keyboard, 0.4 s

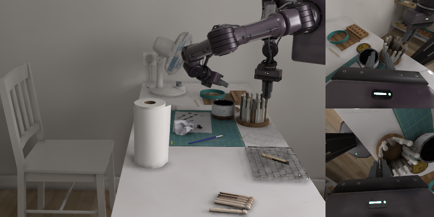R 469 547 1909, 1 100 1, -85 0 52, 13. L 272 500 1925, 69 48 54, 62 0 -79, 26. Base. Camera 687, 0 31 95, 100 0 0

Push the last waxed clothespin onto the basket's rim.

R> d1 f29 w1 x12
